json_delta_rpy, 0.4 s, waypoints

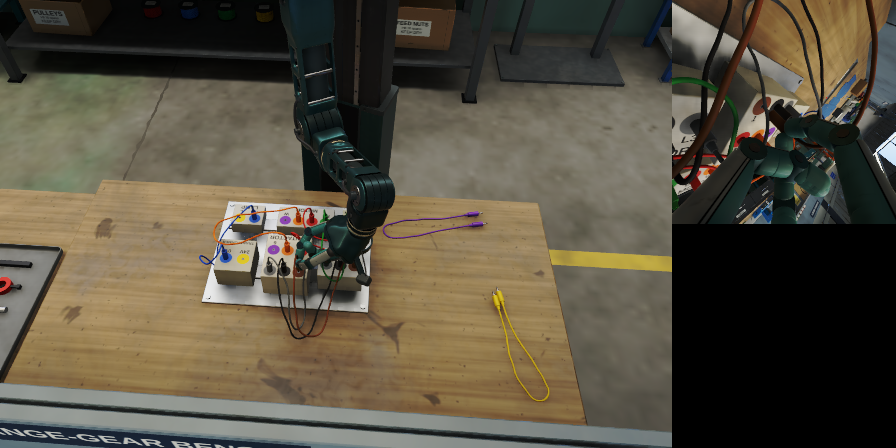R 347 106 966, 34 -70 -63, 27 -57 78, 16, tips 0 30 105, 8 5 149, -9 5 149. Base. Camera 901 438 1866, -58 -27 -77, -42 91 0

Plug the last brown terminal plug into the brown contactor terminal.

{"arm": {"position": {"x": -0.2, "y": 0.1, "z": -7.9}, "grip": 0.01, "index": {"index_x": -6.0, "index_y": -3.0, "index_z": -3.2}, "middle": {"middle_x": 6.0, "middle_y": -3.0, "middle_z": -3.2}}}
